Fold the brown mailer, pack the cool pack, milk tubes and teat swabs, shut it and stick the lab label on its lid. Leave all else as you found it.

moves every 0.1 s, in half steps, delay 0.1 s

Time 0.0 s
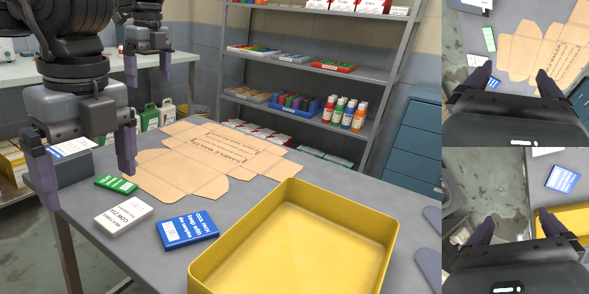C526 R460556322500600500561500579094e377492357 L456549427500600500561500579094e387508482

hold
B501499502
B503498507
B505496513
B508494520
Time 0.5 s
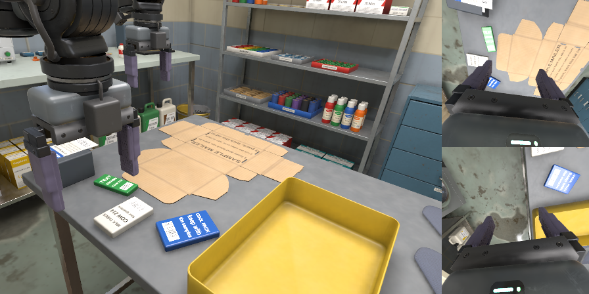C526 R463556323500600500559500580094e379492356 L456549427500600500559500581094e386508482

B511492528
B514490534
B516489540
B518487546
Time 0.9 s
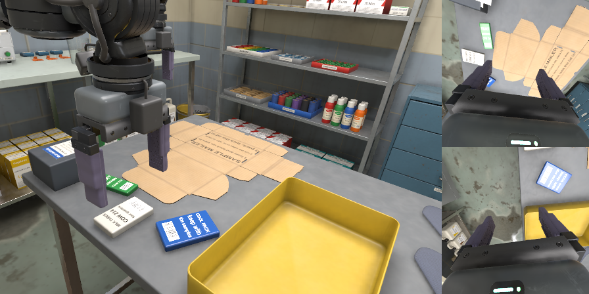C526 R475556327500600500551500586094e389492351 L459549430500600500551500586094e383508477

B521485552
B523484557
B525483562
B527482566
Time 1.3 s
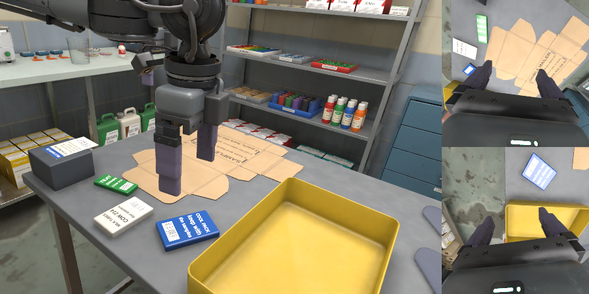C526 R496556338500600500535500594094e407492346 L462549436500600500535500594094e379508470

B529481570
B530480574
B531479577
B533478579
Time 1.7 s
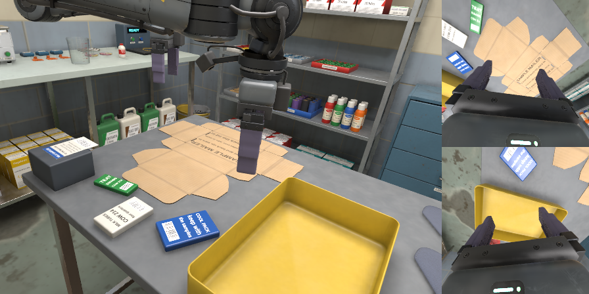C526 R517556353500600500517500599094e424492345 L464549444500600500517500599094e377508462

B534478581
B534478582
B534478584
B534478584
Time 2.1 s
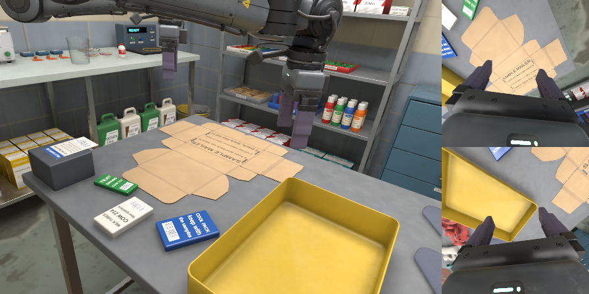C526 R538556379500600500492500600094e451492347 L465549453500600500492500600094e376508449

B534478583
B534478582
B534478581
B533478580
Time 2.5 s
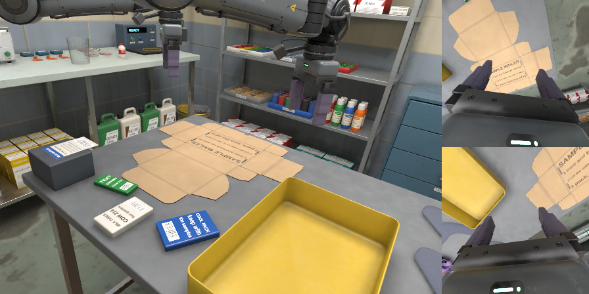C526 R554556413500600500464500593094e482492360 L463549464500600500464500593094e380508434

B531479577
B530480573
B529481570
B527482566
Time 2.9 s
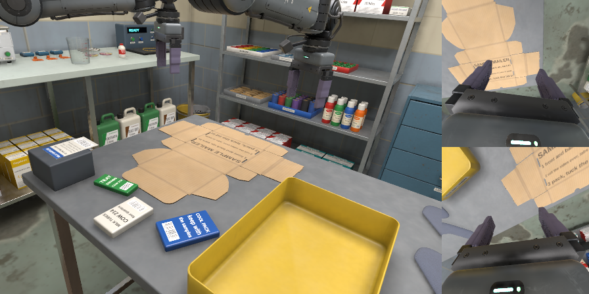C526 R560556443500600500444500583094e501492375 L460549472500600500444500583094e385508423

B525483561
B523484557
B520486552
B518487546
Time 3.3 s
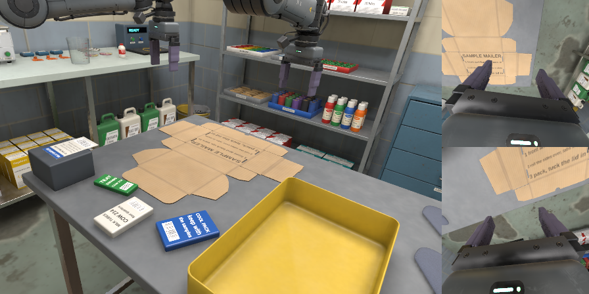C526 R559556467500600500430500571094e514492390 L455549478500600500430500571094e391508417

B516489539
B514490533
B511492527
B508494521
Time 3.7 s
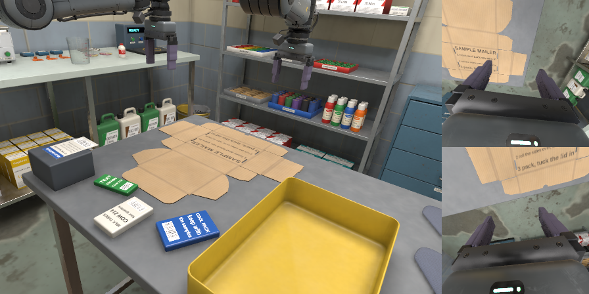C526 R557556481500600500423500564094e520492399 L453549481500600500423500564094e395508413

B505496514
B502498507
hold
hold
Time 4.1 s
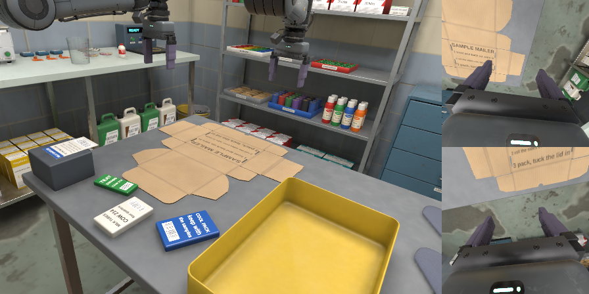C526 R556556485500600500421500562094e521492402 L452549481500600500421500561094e395508412

hold
hold
L502500502
L510498507502506498500
L523492514508514497500
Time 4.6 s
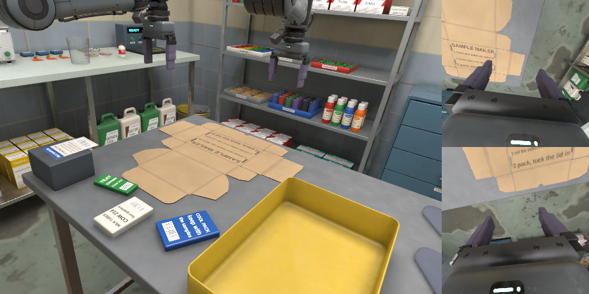C526 R556556484500600500421500562094e521492402 L452549481500600500422500562094e395508412

L541488523512522495500
L554484532516532493500
L570478537523542491500
L582474540527550492500e494506566
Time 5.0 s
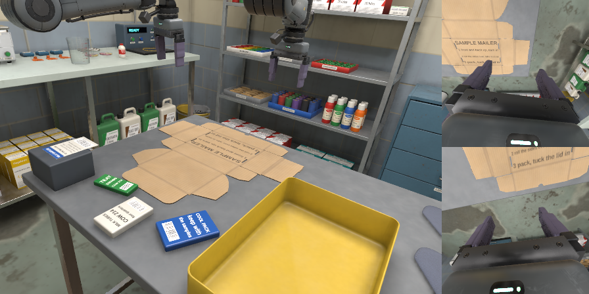C526 R556556484500600500421500562094e521492402 L464545488507599512439494579094e396510421

L590468540530556494500
L598466537534564494500
L602464531536572496500
L601468525540578499500
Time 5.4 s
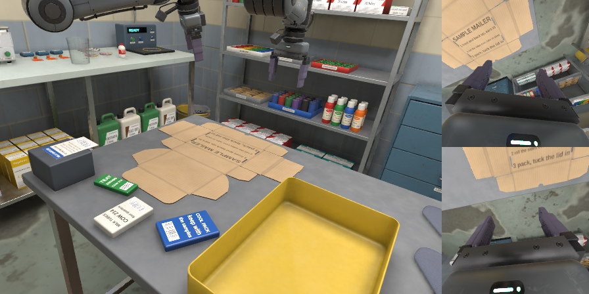C526 R556556484500600500421500562094e521492402 L485538495521593530481474595094e397510440

L595472518542582503500
L583482514544584509500e493468606
L567494513543586515500e491460606
L547510513543586521500e491450608
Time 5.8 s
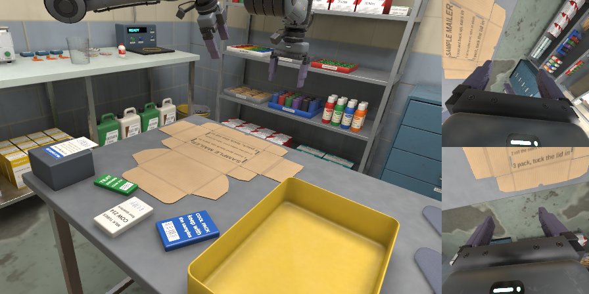C526 R556556484500600500421500562094e521492402 L504534499538583540540446574094e396503463

L529518512540584525500e491442604
L520518501534580524500e494436596
L522510477525576518500e502436584
L523502449517570511500e511438573
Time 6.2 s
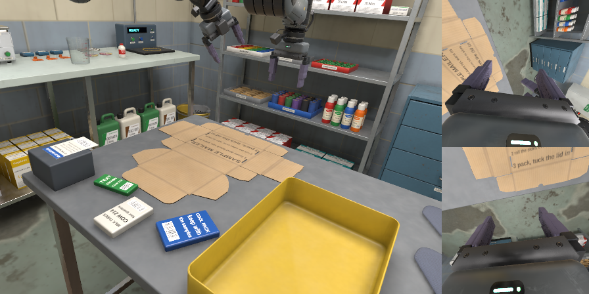C526 R556556484500600500421500562094e521492402 L509537499547580537577442527094e395493480

L519500427509564511500e518438565
L503506420505558512500e520438557
L481514427503554514500e516436553
L458524439501550520500e513434549
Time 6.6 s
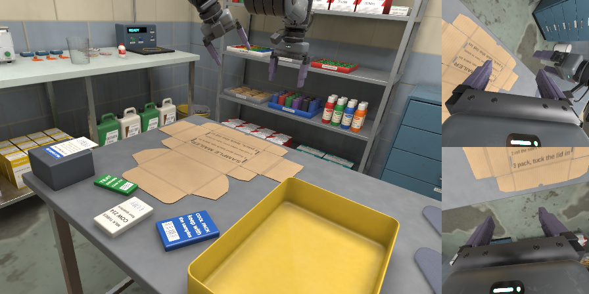C526 R556556484500600500421500562094e521492402 L510539482553583517584450479094e399476498

L439528454498544524500e509434543
L428528467498540526500e505436538
L417530480498534528500e504440532
L410526490496526528500e502440528
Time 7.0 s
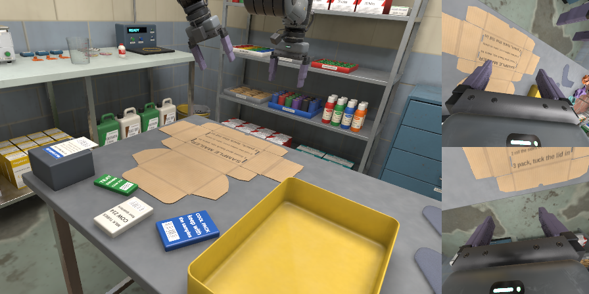C526 R556556484500600500421500562094e521492402 L494545475539592503582466454094e401462506

L410522498496522528500e498444524
L412518504498518528500e499454518
L417512509498514524500e497454516
L425508509497510522500e497458514
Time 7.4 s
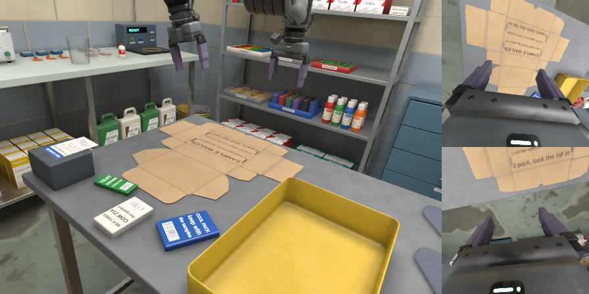C526 R556556484500600500421500562094e521492402 L475549476521598497580481443094e400451510

L435506510497508520500e497468510
L447504509497506516500e498476506
L462502505499504512500e502482504
L474500504499502508500e500488502
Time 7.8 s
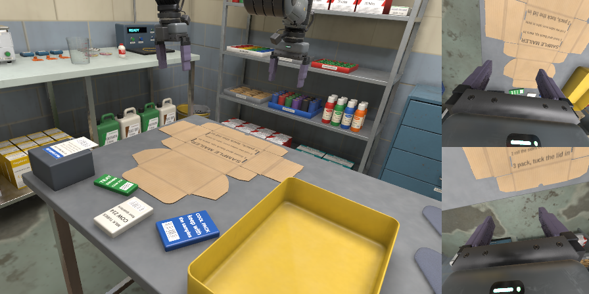C526 R556556484500600500421500562094e521492402 L463550478510599495579489440094e399446512

L488500501
hold
hold
hold
hold
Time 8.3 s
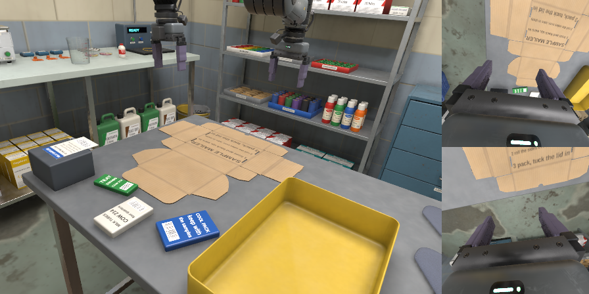C526 R556556484500600500421500562094e521491402 L461550478507600495579491439094e398444512

R500498506502498498500
R501496516506494496500
R500492530513490493500
R497488542519486491500
R490484553523480491500e508500499
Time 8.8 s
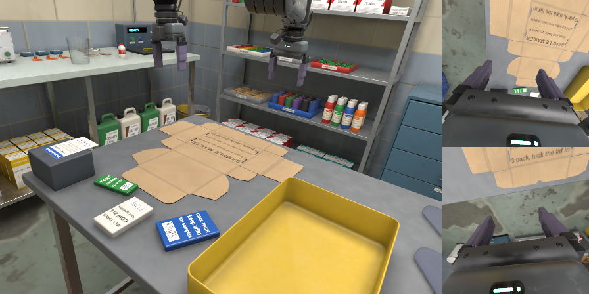C526 R556555489504600507418499557094e521491402 L461550478507600495579491439094e399444512

R482478563529474492500e512498499
R471470570533470492500e512498497
R453462575537466492500e512498497
R435454576540458495500e516496497
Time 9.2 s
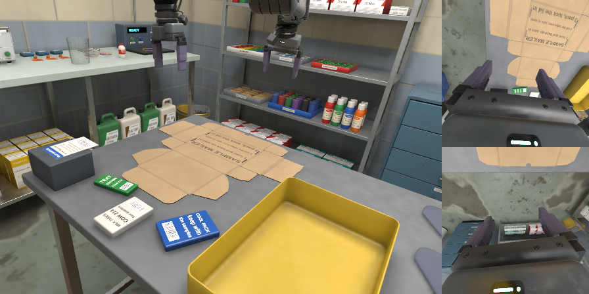C526 R551550504507595529408495539094e524491402 L461550478507600495579491439094e398445512

R421438571540446495500e526490498
R430418557535434482500e542482499
R459408541528432466500e558474498
R489412521521434451500e570464497
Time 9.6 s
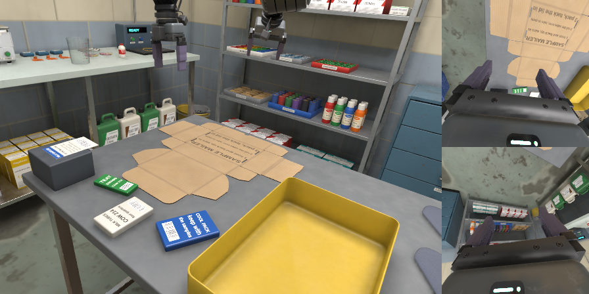C526 R536535518498583555400501495094e532487401 L461550478507600495579491439094e398445512

R502424506514436441500e577456493
R501440490508438438500e577452491
R494462476502436440500e573450487
R483482461498434444500e567448484
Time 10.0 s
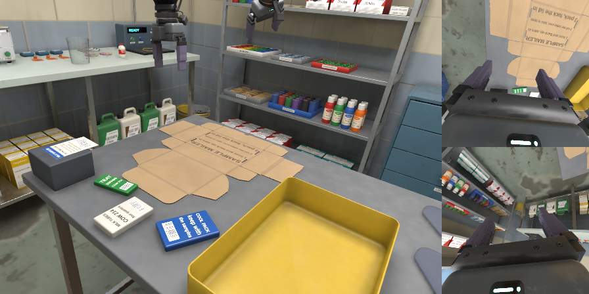C526 R535520518505578563423543452094e549477399 L461550478507600495579491439094e398445512

R472504446493430447500e561448482
R462524431489428451500e555450480 L500500500
R462542415485428457500e551450479
R469554400480430463500e548452477
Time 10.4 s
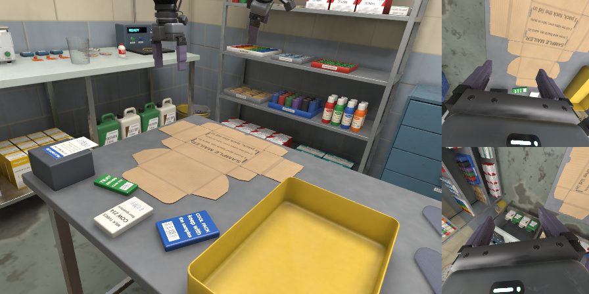C526 R529522505503580560480559422094e561466394 L461550478507600495579491439094e398445512

R482562385476432466500e542454475
R490562373474436472500e538454472
R499562368472442476500e534456474
R505558364471448480500e530460474
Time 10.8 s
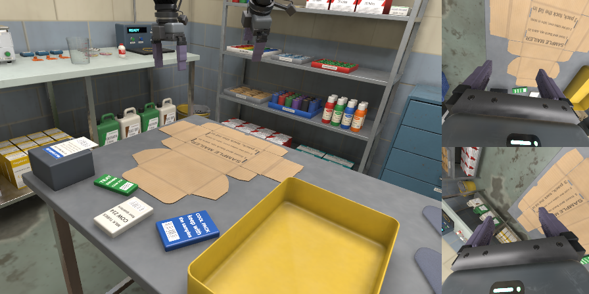C526 R525535479497590544534542416094e570456387 L461550478507600495579491439094e398444512

R509550366473454486500e528464470
R513542373473460490500e524466474
R512534381474464492500e520470477
R511526395476470496500e515476479
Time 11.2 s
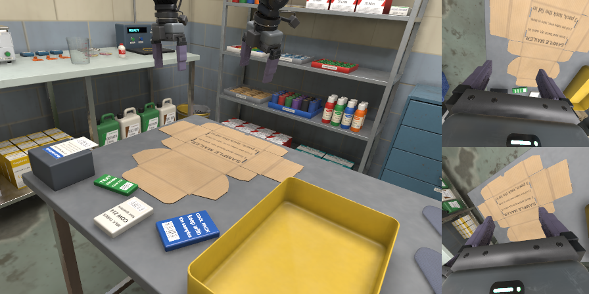C526 R526545453495596526562523425094e575450382 L461550478507600495579491439094e398445512

R510520406480476499500e511480481
R507512422484482499500e509482485
R504508440486486499500e507488490
R505506460490490499500e504492494
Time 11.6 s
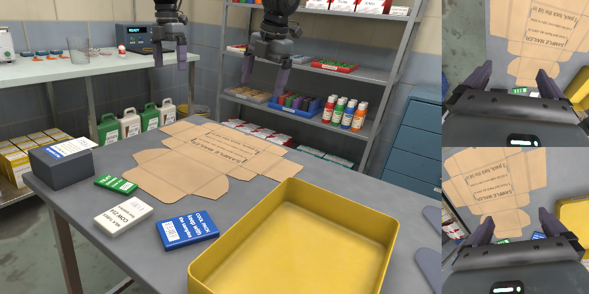C526 R528549430494599509577511437094e578445377 L461550478507600495579491439094e398444512

R501502480
hold
hold
hold
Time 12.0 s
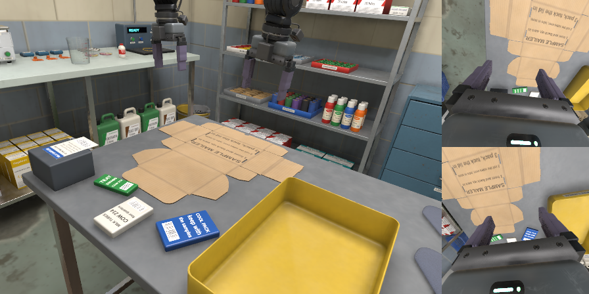C526 R528550426493600506579509439094e578444376 L461550478507600495579491439094e398445512

hold
R500502500 L500502500
R500508500e500506500 L500508500e504506500
R500518500e500516500 L500518500e504516500
R500528500e500528500 L500528500e502528500
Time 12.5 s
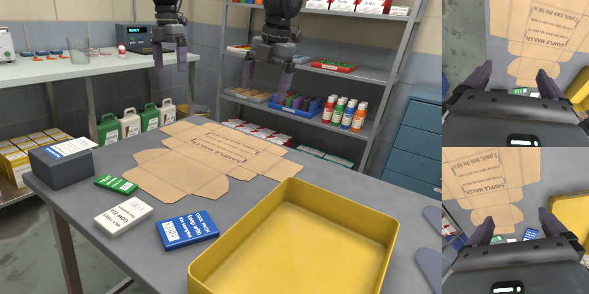C526 R528552426493600506579509439094e578446376 L461552479507600495579491439094e399446512

R500538500e500538500 L500538500e500538500
R500548500e500546500 L500546500e502546500
R500554500e498550500 L500554500e502552498
R500550500e498546500 L500550500e502548498
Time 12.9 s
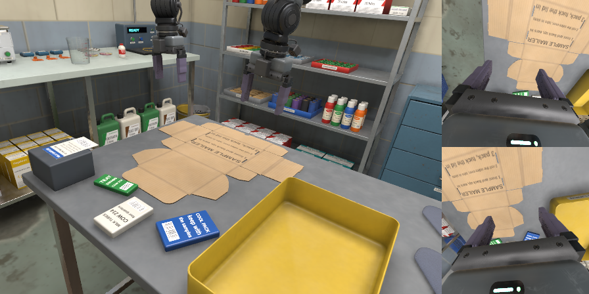C526 R528562427493600506579509439094e578456377 L461562479507600495579491439094e399456512

R500538500e500538500 L500538500e500540500
R500540500e500540500 L500538500e500540500
R500540498e500542500 L500540500e500540500
R498540498e500542500 L498540500e502542500
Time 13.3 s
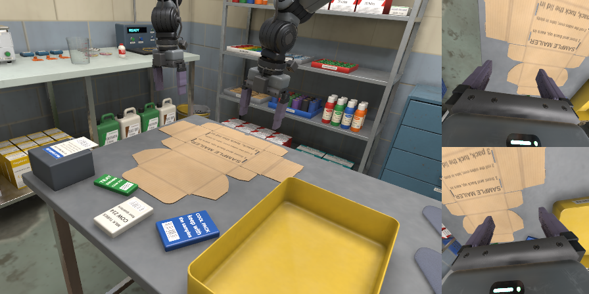C526 R528571426494600506579509439094e578465377 L461572478507600495579491439094e399465512

R500544500e500544500 L500544500e502544500
R500546500e500544500 L500546500e502546500
R500544500e500544500 L500544500e500546500
R500542500e500544500 L500542500e500546500
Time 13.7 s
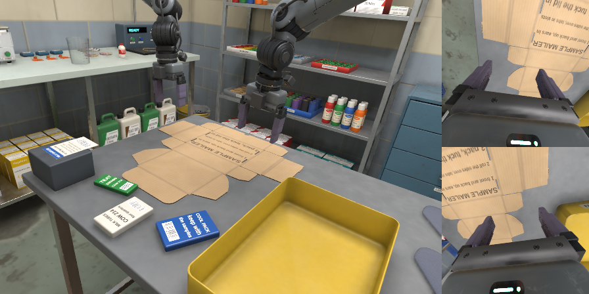C526 R528581426493600506579509439094e578475377 L461581478507600495579491439094e399475512

R500544500e500546500 L500544500e500546500
R500544500e500544500 L500544500e502544500
R500544500e500544500 L500544500e502544500
R500546500e500546500 L500546500e500546500
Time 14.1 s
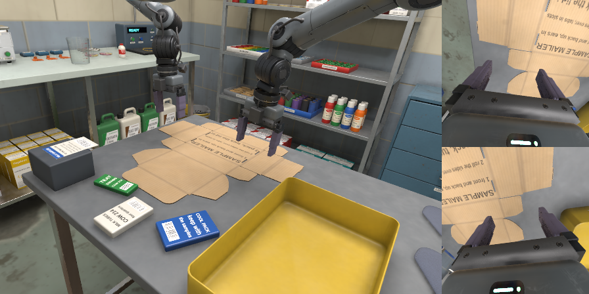C526 R528591426493600506579509439094e578485377 L461591478507600495579491439094e399484512

R500544500e500544498 L500544500e500546500
R500536500e500540498 L500536500e500540500
R500524500e502530498 L500524500e500530502
R500514502 L500514502e500518500
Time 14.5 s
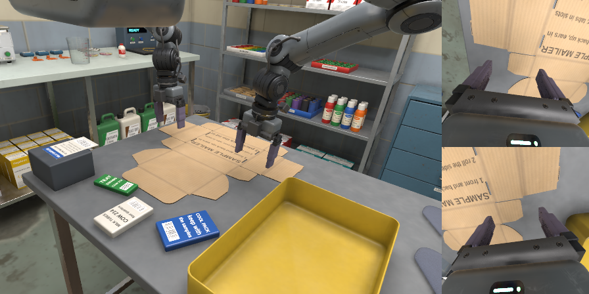C526 R528599426493600506579509439094e578493376 L461599478507600495579491439094e399493512

hold
hold
R498528496500498502460 L497526492500500500460
R495552492500498502460 L493552485500500502460
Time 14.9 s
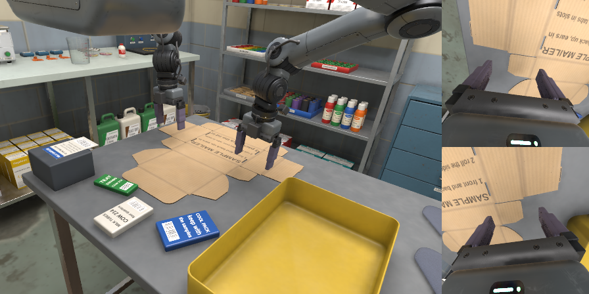C526 R528600427493600506579509439094e578494377 L461600479507600495579491439094e399494512

R493556489498498500460 L491558485500500502460
R494548496500500500460 L497548492
R496534502500500500468 L500534496500498498461
R498522500 L502522498
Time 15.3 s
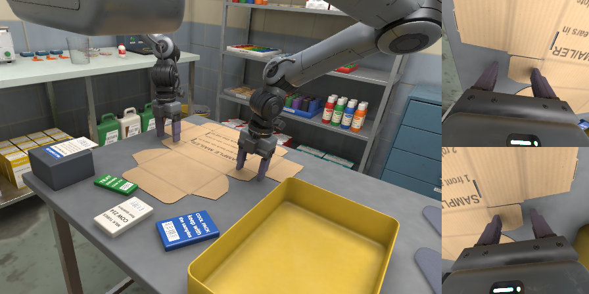C526 R527612425493600505579509440048e576501378 L460612476507600495579491440055e401501510

L500510500500500500500
hold
hold
hold
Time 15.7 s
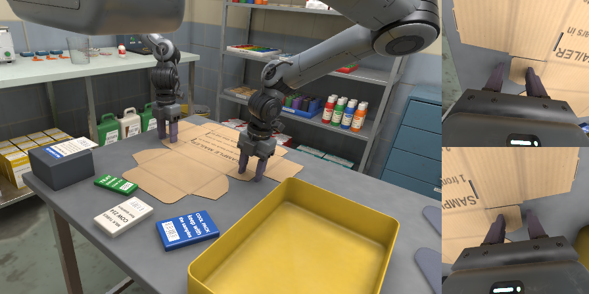C526 R527612425494600504579507439046e575501379 L459612476505600496579494440046e402501510

R485508511 L517506487
R477504516 L527504480
R475498518 L527496480
R487490507 L511488491
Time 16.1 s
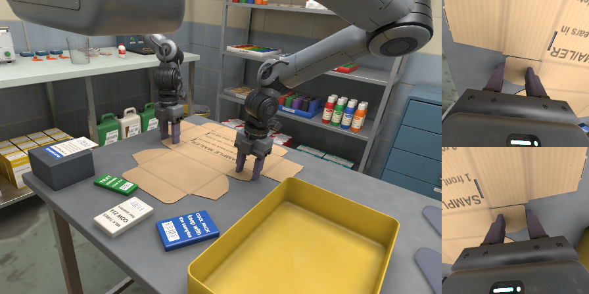C526 R525612427495600503579506439047e574502381 L462612475505600496580494440047e405502510

R487478507 L511478493
R487470509 L513472491
R485466513504500504500 L517468489
R481466515 L519466487
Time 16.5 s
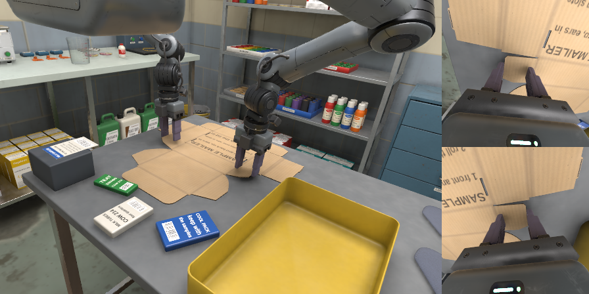C526 R524608427495600504579507439047e575501381 L462608474505600496579494440048e404501510

R479468517505500508507 L523466485495500492500
R479474515509498511500 L521472485491500489500
R494486504513498517500 L504486496487500483500
R511500491516500525500e526494416 L489500507484500477500
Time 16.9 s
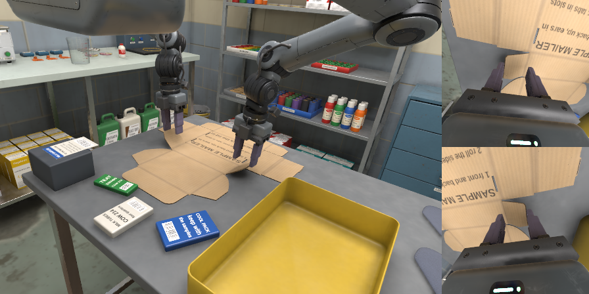C526 R523601429489599508579514440045e577497377 L464601473511599491579486440045e400497511

R517514483520500527500e525498397 L479514513480500473500
R519520483520500525500 L481520513480500473500
R515528489518500523500 L485528511484500475500
R508532497515500519500 L493532508487500479500e463508487
